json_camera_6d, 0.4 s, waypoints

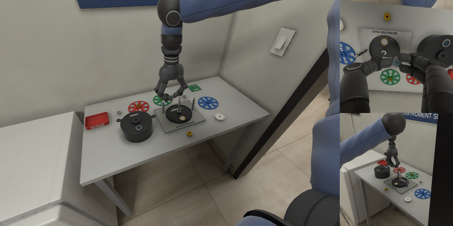R 8 -75 669, 1 73 68, -92 27 -28, 13, tips 0 -20 158, 15 12 160, -15 19 161. Base. Head -13 43. Camera 569, 0 -73 -68
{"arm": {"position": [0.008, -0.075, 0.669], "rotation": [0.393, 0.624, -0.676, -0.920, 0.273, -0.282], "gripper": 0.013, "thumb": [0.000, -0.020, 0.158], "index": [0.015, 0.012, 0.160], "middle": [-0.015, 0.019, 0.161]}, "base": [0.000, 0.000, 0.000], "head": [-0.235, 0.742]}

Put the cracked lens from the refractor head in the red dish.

{"arm": {"position": [-0.139, -0.062, 0.682], "rotation": [0.393, 0.622, -0.677, -0.919, 0.273, -0.283], "gripper": 0.000, "thumb": [0.000, -0.013, 0.155], "index": [0.015, 0.006, 0.156], "middle": [-0.015, 0.011, 0.157]}, "base": [0.000, 0.000, 0.000], "head": [-0.235, 0.742]}
